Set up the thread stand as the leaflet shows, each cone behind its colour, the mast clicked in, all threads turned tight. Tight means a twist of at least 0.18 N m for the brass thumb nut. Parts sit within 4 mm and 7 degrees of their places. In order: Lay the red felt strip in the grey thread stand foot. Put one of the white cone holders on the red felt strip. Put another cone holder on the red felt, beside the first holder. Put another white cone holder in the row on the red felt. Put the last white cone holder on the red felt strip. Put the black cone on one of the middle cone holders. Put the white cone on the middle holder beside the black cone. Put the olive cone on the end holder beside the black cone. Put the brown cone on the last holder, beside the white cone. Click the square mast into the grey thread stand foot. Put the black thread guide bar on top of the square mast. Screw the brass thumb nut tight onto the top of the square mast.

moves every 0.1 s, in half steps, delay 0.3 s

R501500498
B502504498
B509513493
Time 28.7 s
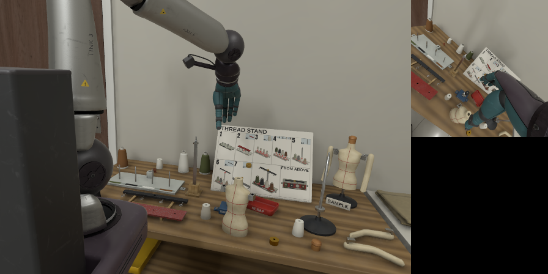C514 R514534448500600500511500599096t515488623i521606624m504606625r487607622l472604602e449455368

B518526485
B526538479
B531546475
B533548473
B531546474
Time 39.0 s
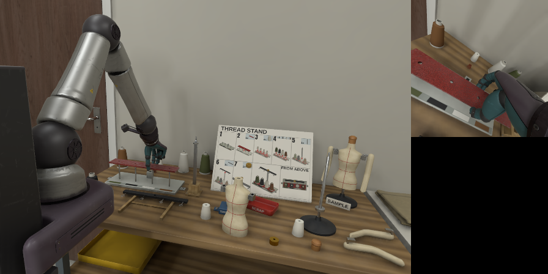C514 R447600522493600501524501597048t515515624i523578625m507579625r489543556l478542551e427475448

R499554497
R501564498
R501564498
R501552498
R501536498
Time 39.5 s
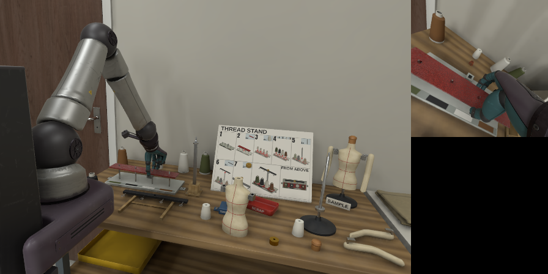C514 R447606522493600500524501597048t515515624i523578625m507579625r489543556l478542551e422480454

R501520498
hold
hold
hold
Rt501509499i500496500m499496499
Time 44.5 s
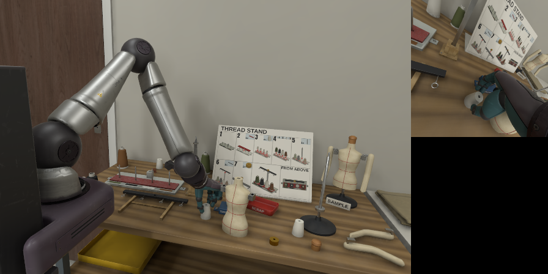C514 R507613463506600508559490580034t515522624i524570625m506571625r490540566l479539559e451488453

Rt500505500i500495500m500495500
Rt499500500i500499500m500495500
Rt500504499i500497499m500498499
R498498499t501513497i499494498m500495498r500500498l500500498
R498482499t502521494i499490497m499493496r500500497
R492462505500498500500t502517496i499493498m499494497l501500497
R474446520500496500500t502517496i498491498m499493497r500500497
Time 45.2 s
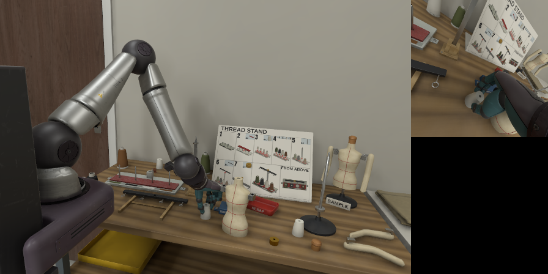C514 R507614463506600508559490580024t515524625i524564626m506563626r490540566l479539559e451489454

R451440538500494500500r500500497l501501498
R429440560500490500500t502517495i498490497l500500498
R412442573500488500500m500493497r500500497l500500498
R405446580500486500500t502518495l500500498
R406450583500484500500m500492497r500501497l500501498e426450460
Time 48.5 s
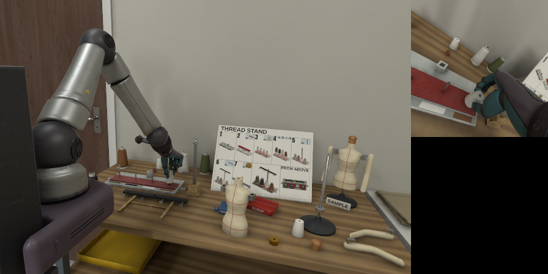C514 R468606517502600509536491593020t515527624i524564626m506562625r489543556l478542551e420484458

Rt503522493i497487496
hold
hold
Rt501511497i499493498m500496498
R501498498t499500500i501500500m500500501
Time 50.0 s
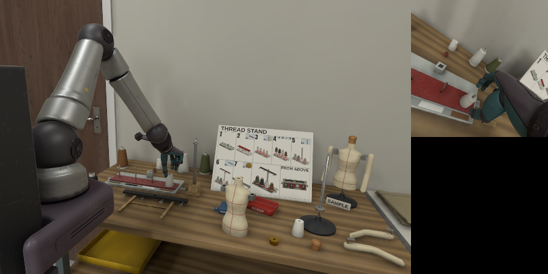C514 R468600514503600509537490592052t515512624i524580626m506580625r490541560l478540555e421479453

R597478393496520502500
R614484408496520502500r500499501
R628486428496520502500r500499501l501500501
R638488441497520501500
R643490456497522501500
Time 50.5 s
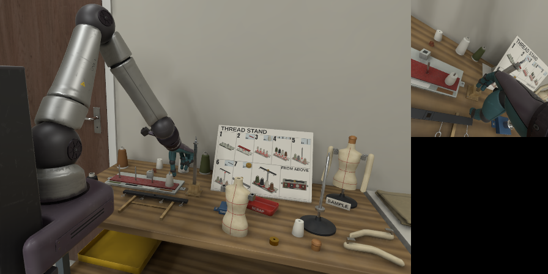C514 R481592493503600508547492588052t515513624i524580626m506580625r490541565l478539559e427470440

R647492462497522501500
R646496467497522501500
R647498465497522501500
R644502458497522501500
R641506447497524501500
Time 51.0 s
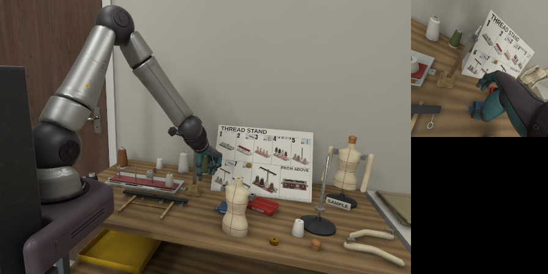C514 R509590482503600505559494580052t515513624i524580626m506580625r490540566l479539560e441471438

R635512434499522502500
R629516426499522502500
R626520419499522502500
R622524417497520501500
R621528416497518501500
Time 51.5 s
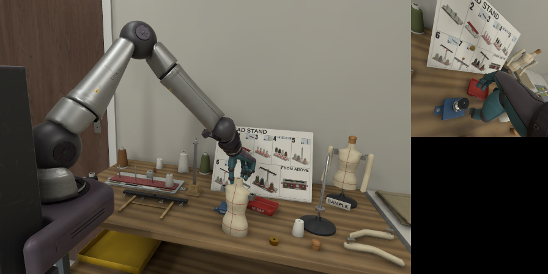C514 R538591473502600503571497570052t515513624i524580626m506580625r490540566l479539560e456480441

R619530415497518501500
R619532415499518502500e580578483
R615534418499516502500e578584479
R599536429500512500500e570578477
R576534443500508500500
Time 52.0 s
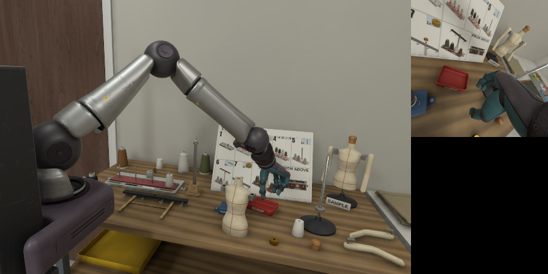C514 R563596457501600501580499560052t515513624i524580626m506580625r490540566l479539560e472492439

R546522462
hold
R506502494
hold
hold
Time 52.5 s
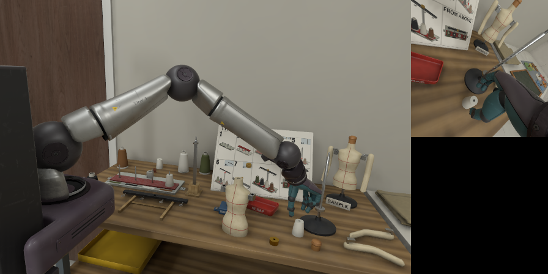C514 R582603444499600500585501553052t515513624i524580626m506580625r490540566l479539560e486506435

hold
hold
hold
R497496498
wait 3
R496510500t500505500i500495500m500495500
R496524500
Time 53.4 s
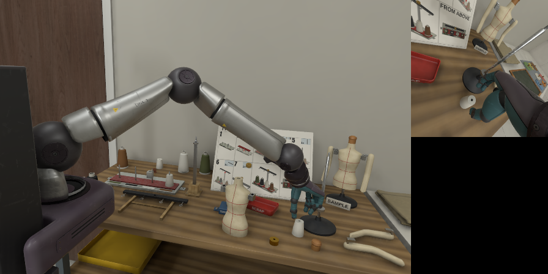C514 R583604443500600500585500553052t515513624i524580626m506580625r490540566l479539560e486507435

R495544497500502500500t500505500i500495500m500495500
R497552498t500504500i500494500m500495500
R497548498t500504500i500494500m500495500
R497534501t500504500i500494500m500495500
Rt500504500i500494500m500495500
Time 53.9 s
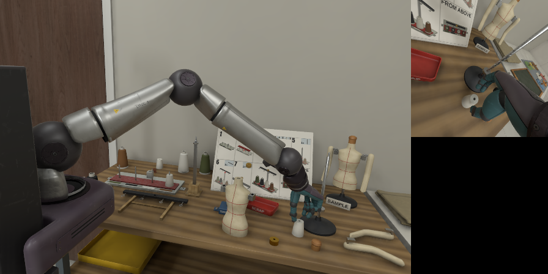C514 R583608443500600500585500552042t515518624i524575626m506575625r490540566l479539560e487509434

Rt500504500i500494500m500495500
Rt500504500i500494500m500495500
Rt500504500i500494500m500495500
Rt500501500m500495500
Rt500499500i500499499m500495500
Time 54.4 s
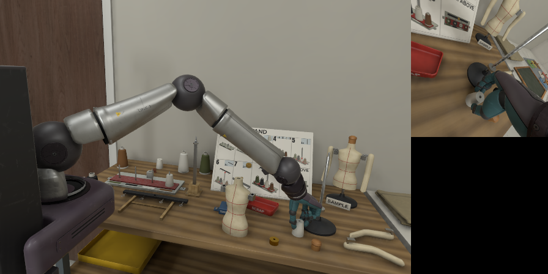C514 R583614443500600500585500552027t515524624i524566626m506567625r490540566l479539560e489512434

Rt500505499i499496499m500499499
R497496498t501515497i499493498m500497498r500500498l500500498
R496480500t502519495i499491497m500495497r500500497
R492462502500498500500t502517496l501500497
R472442516500496500500t502517496i498490497m500493497r500500497
R447432529500492500500r500500497l501500498e453440523
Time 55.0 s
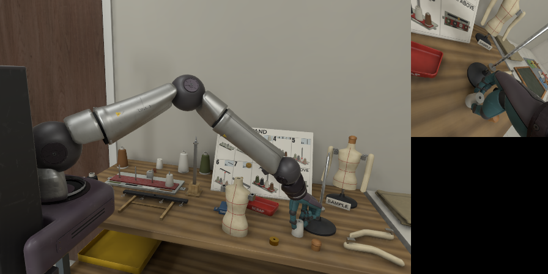C514 R583614443500600500585500552023t515524624i524562626m506563625r490540566l479539559e489512434

R423426547500488500500l500500498
R406426555500486500500i498489497m499492497r500500497l500500498
R396428561500484500500
R390430562500482500500t503519495r500501497l500501498
R387434563500482500500t503522494i498488496m500491497l500501498
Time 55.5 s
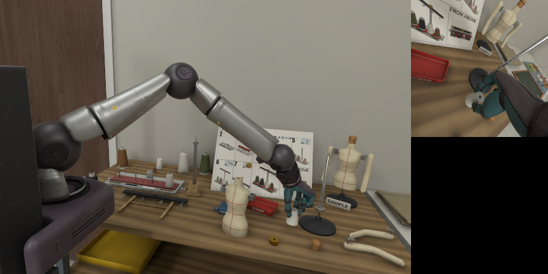C514 R576604447500600500584500555021t514526624i524562626m506563625r490540561l479540556e482503437

R387438563500480500500t503523493i497487495m500491496r500501498l500501498e410428509
R385442564500480500500l500501498
R380448563499478502500r499501499
R378456562499478502500
R375464560499478502500
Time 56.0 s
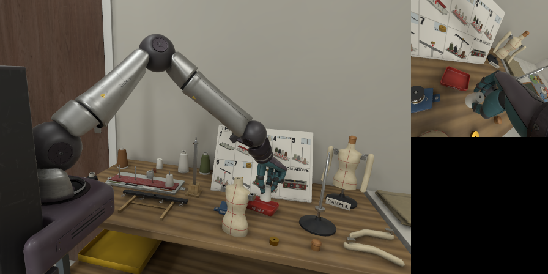C514 R555590460501600500576500564021t514526624i525562626m506562625r490541558l479541553e466485439

R372474558500478500500i498487496r500501499
R368484556502478501500e428456480
R367494551502478501500
R365502549499476502500
R366508548499476502500
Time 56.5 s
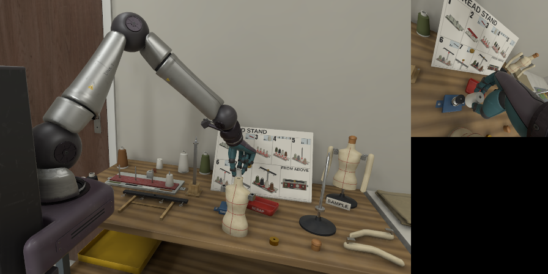C514 R531582472500600500566500575021t514526624i524562626m506562625r490542557l478541551e448473437

R366514548500476500500
R369516552500478500500
R370518557500478500500e461488495
R375518565499478502500e462494505
R376516570501478503500e465500512
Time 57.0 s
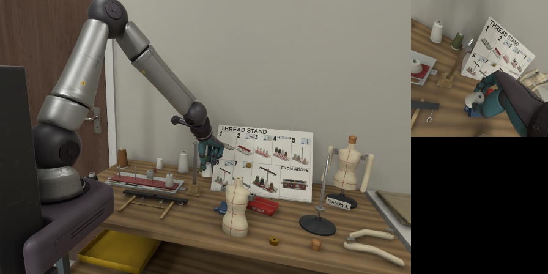C514 R504582483500600500553500585021t514526624i524562626m506562625r490542556l478541551e437467432

R382516576502480501500
R384514580502480501500
R388514585500482500500
R391514588500482500500
R392516589500482500500
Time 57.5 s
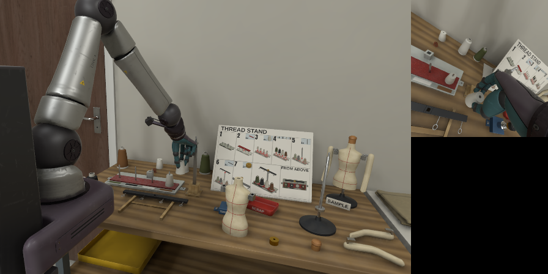C514 R479585496500600500540500592021t514526624i524562626m506562625r490542556l478541551e430465433

R398516588502484501500
R412518576502486501500
R433518560
R459514536500494500500
R480506518
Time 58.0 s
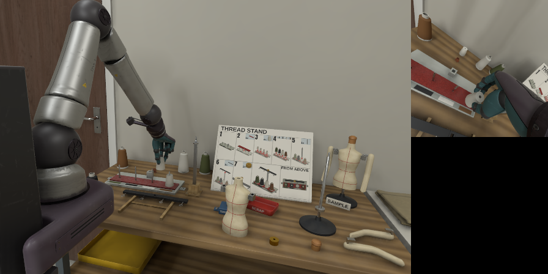C514 R456589514500600500528500596021t514526624i524562626m506562625r490542556l478541551e424468439

hold
hold
hold
hold
hold
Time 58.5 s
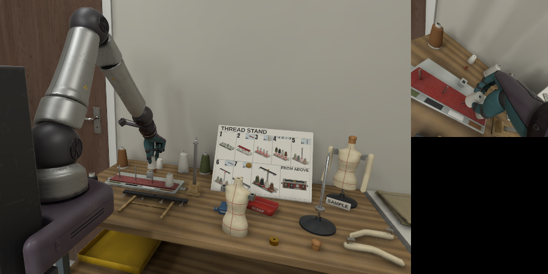C514 R447592522500600500523500597021t514526624i524562626m506562625r490542556l478541551e421471444

hold
R505500496
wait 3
R501498498
hold
hold
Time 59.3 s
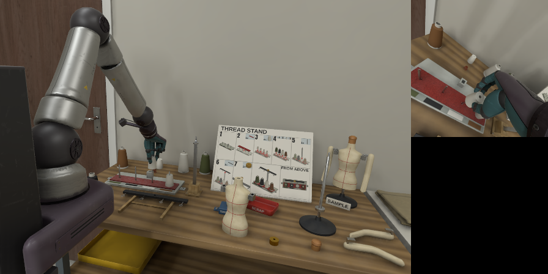C514 R448592522500600500523500597021t514526624i524562626m506562625r490542556l478541551e421471444

R499502497504500500500e503502502
R499506497507500500500e507504504
R502514497e500508512
R502522497504500500500e488516521
R502540497e469530540
R501556498e456544553
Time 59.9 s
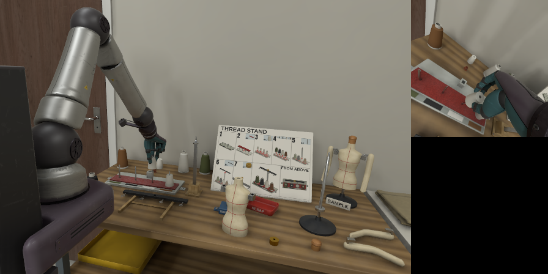C514 R448592522500600501523499597021t514526624i524562626m506562625r490542556l478541551e421472444

R501568498e451556562
R503570499e454560561
R501558498e464552548
R503542499e477540535
R501524498e486524520
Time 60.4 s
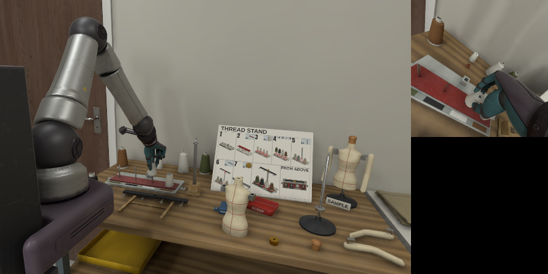C514 R448601522499600503523497597021t514526624i524562626m506562625r490542556l478541551e416478452

Re494512510
hold
Rt504522493i498486495r500501499
hold
hold
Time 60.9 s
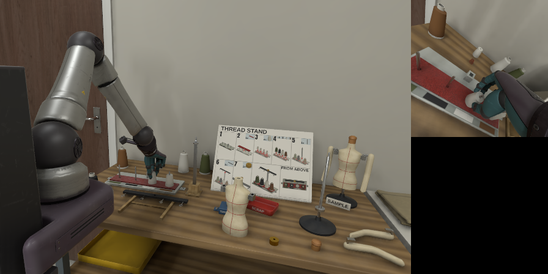C514 R448609522500600503523497597021t514526624i524562626m506562625r490542556l478541551e411485458

R501500498t502511497i498493498m500496498
R501498498t499500500i499500500m500500501r500499500
Rt500498500i500502500m500502500
R501494498t500496500i500504500m500505500
R501470498t500491500i500513500m500512500r500499502l500499501
R500444500t500485500i499518499m500517500r500499504l501497503
R498426515t500491500i499514499m500513500l500498505
R495426532498498499500t500496500i500506499r500499506l500499503e584448446
R495444551498496499500t501501500l500500502e598468461
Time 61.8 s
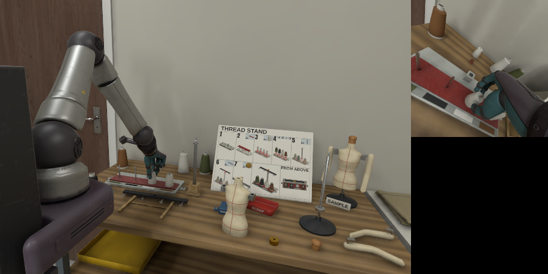C514 R448608522500600503523497597031t515521624i524568626m506568625r490542556l478541551e411484458

R499462560501496498500r500499504l501500502e547494491
R500476563503496499500e481518519
R496486561500496500500r500500502e442530535
R493490566497494501500r500500502l500500502e434540544
R496498588497494501500e437562558
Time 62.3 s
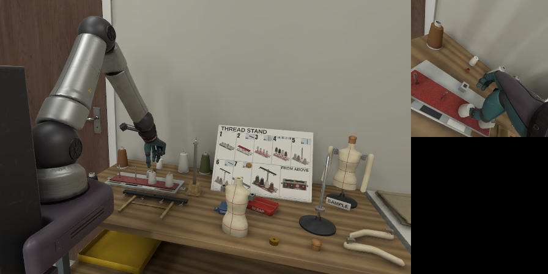C514 R447596529500600502522498598053t515513624i524581625m506581625r490540563l478539556e424476449

R500508612498492499500l500500502e445586572
R499518633498490499500e457608579
R501522641498490499500e475622581
R500526643500492500500e490634578
R502528637500492500500
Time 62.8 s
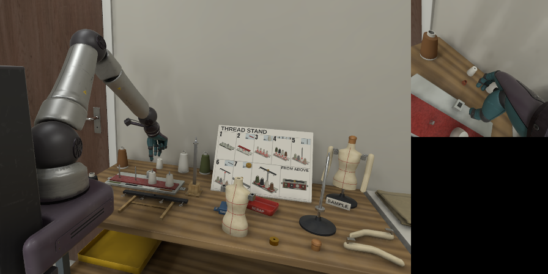C514 R446595545500600502518498598052t515513624i524581625m506581625r490540566l479539559e412485459

R501532615500494500500
R499530586
R501520549
R501510522
hold
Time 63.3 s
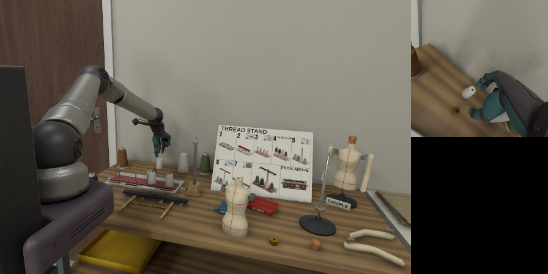C514 R446601573500600500512500599052t515513624i524581625m506581625r490540566l479539559e410511474

hold
hold
R501512498500498500500t500502500i500497500m500498500
R502526497t500505500i500495500m500495500
R502544497
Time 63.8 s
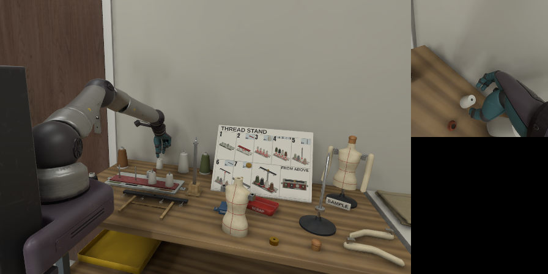C514 R446603580500600500511500599052t515513624i524581625m506581625r490540566l479539559e412519477

R502552497t500505500i500495500m500495500
R501546498t500504500i500495500m500495500
R502534497t500504500
R501518498t499504500i500496500m500495500
Rt499504500i500496500m501495500
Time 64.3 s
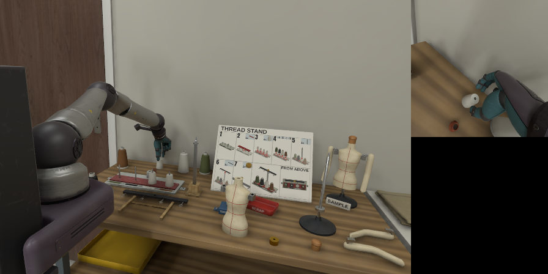C514 R446609580500600500510500599043t515518625i524575625m506576625r490540566l479539559e413522478

Rt500504500i500496500
Rt500505500i500496500m500495500
Rt500505500i500496500m500495500
Rt500505500i500496500m500495500
Rt500500499i500496500m500501500
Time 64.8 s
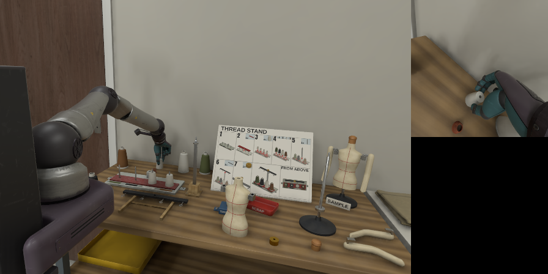C514 R446614580500600500510500599030t515523625i524569625m507568625r490540566l479539559e414525478

R500494496t500503499i499500500m500499499
R500478493t501511497i499497499m500495498r500501499l500500499
R498458487t502519495i499494498m499491497r500500497l501500497
R490440462t501517496i499493498
R479432431t501515496r500500497e462398466
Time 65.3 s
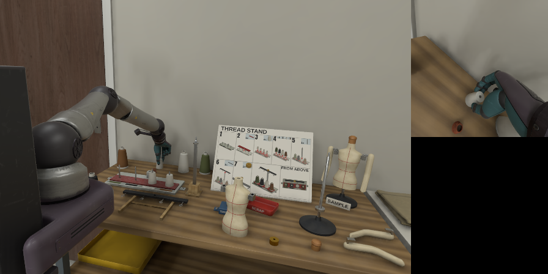C514 R446614580500600500510500599025t515525624i524565625m506566625r490540566l479539559e414525478

R467428400m500492497r500500497l501500497e454372449
R461430383i499493498e458366435
R460438380t500516496i499492498m500491497r500500497e470374430
R461446386t501519494i499491497m500490496r500500497l500500498e478388428
R463450387t501521494i498490497m500489496e484398425
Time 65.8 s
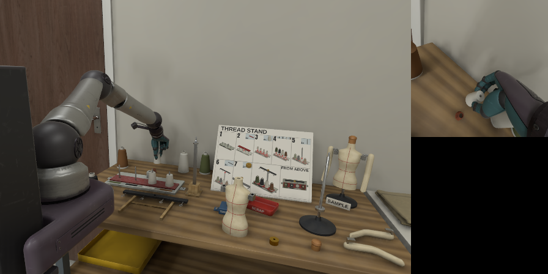C514 R443604571500600500510500599022t516528624i524565625m506565625r490540562l479539556e409510473

R462452384r499501497l500501498e490402419
R461460374e499406413
R460472369l500501499e513412412
R464496385e533432429
R473516409e554454453
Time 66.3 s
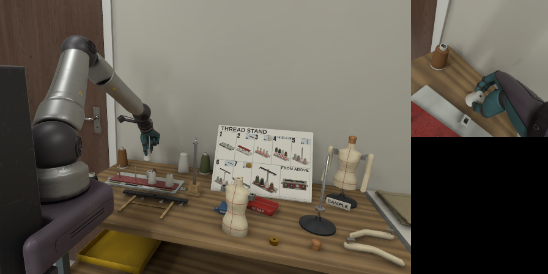C514 R435592549500600501510499599021t515528624i524564625m506565625r491540558l479539553e405486458

R485522444r500501499l500501499e546478478
Rt500517495i499492498m500490496e527490490
Rt500514496i499494498m500492497
Rr500502499l500501500
hold
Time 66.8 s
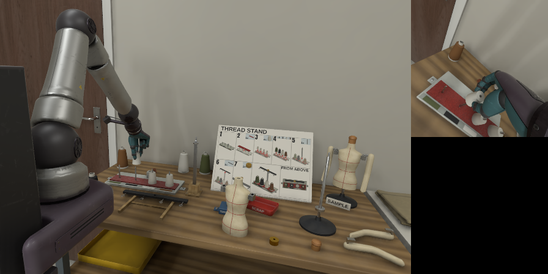C514 R429591528500600500510500599021t515528624i523565625m506565625r490541557l479540552e412472445

hold
R500504496502500501500e501502503
R500508493504500500500e501502505
R500516493e492508509
R501524494e477516519
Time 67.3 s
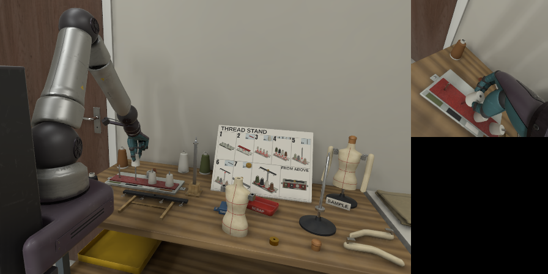C514 R428592527500600500510500599022t515528624i523565625m507565625r490543556l478542551e413472445

R500540496e454532533
R501556498e438546544
R501568498e434558551
R501570498t500515496m499491497e439562552
R503558499t500514496e455554540
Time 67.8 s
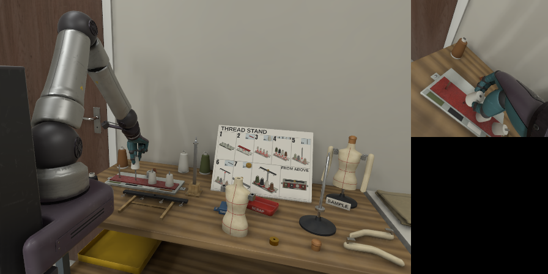C514 R428596526500600502510498599022t515528624i523565625m507565625r490543556l478542551e411474447

R503542499e468540530
Re482524517
R502510497
hold
hold
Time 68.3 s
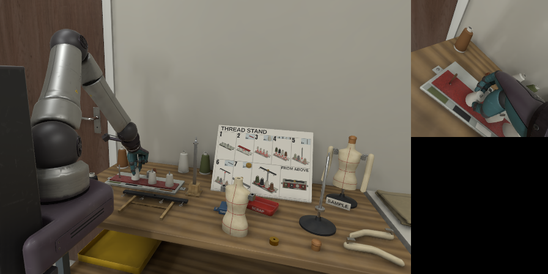C514 R428608526500600501510499599022t515528624i523565625m506565625r490543556l478542551e400485456

Rt500515496
R501500498t500517495i499492498m500490496
Rt500509498i500496499m500495498
R501498498t501500500i500501500m500499500
Rt500498500i500502500m500502500
Rt500496500i500504500m500504500
R501484498t500490500i500511500m500511500r500499502l500499501
R501460498t500486500i500515501m500515500r500497503l500500503e526466476
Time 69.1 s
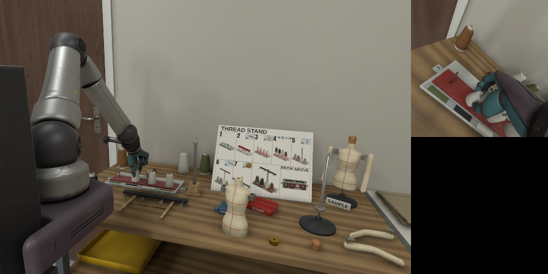C514 R428610526500600502510498599024t515527624i524566625m506566625r490543556l478542551e398486457

R494442494t500490500i500510500m500511500r500498506l500499503e534450460
R479438488500498500500r500499504l501498506e531446453
R452444478500494500500e513448447
R418450469500488500500m501500500r500500502l500500503
R390460462500484500500i500501500r500500502l500500502
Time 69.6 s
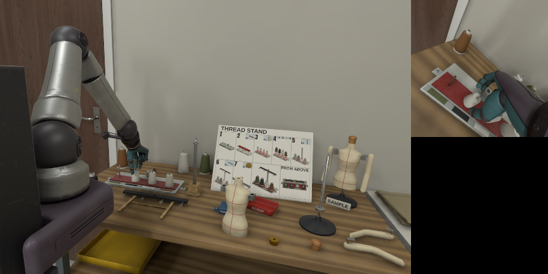C514 R428604526500600502510498599051t515513624i524580625m506581625r490540560l478541554e401482454

R375470455498482499500r500500502
R367484453497480501500r500500502
R365498453497478501500r500500502
R366514454499478502500r500500502l501500501
R368528456500480500500e410520471
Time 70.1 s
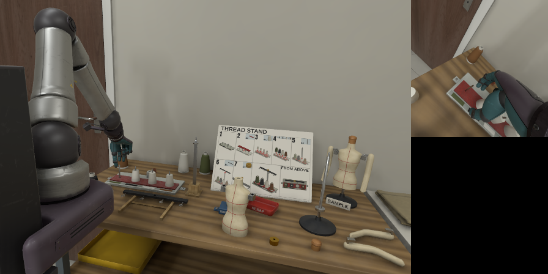C514 R409595520500600502501498600052t515513624i524580625m507581625r490541564l478540559e398473443

R381538461500482500500e410530479
R405542468500486500500e418536485
R436538478e435534491
R466524487e460524497
Re482512499
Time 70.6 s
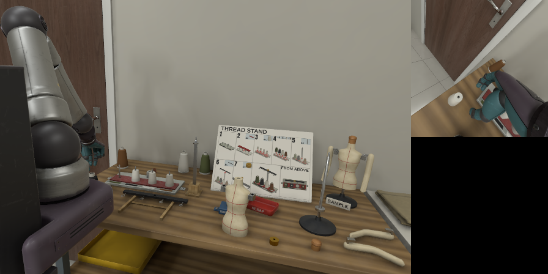C514 R383599511500600501487499599052t515513624i524580625m507581625r490541566l479539560e382474435

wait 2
R501498498
R501500498t500505500i500495500m500495500
R501510498
R501526498t500505500m500495500
R501544498t500504500i500496500m500495500
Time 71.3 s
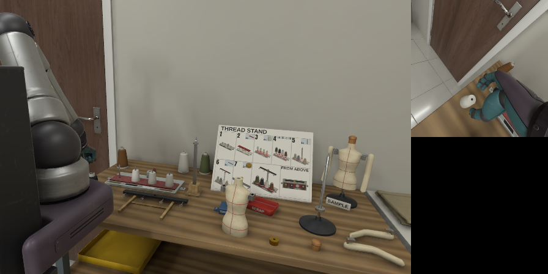C514 R377604509500600501485499599052t515513624i524580625m507581625r490541566l479540560e374479434

R500554500500498500500t500504500i500496500m500495500
R501548498t500504500i500496500m500495500
R501534498t500504500i500496500m500495500
Rt500504500i500496500m500495500
R501506498500500500500t500504500i500496500m500495500
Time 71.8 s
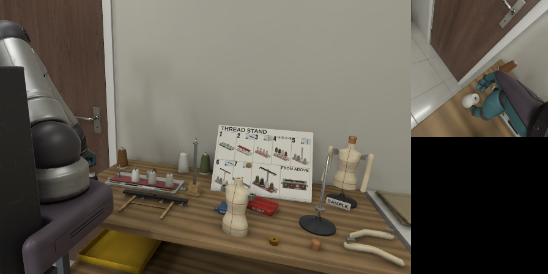C514 R376609509500600500485500599039t515519624i524574625m507573625r490541566l479540560e369484436

Rt500505500i500496500m500495500
R501500498t500505500i500496500m500495500
Rt500500499i500496501m500499500
Ri500496500
Rt500505499i500499500m500497499
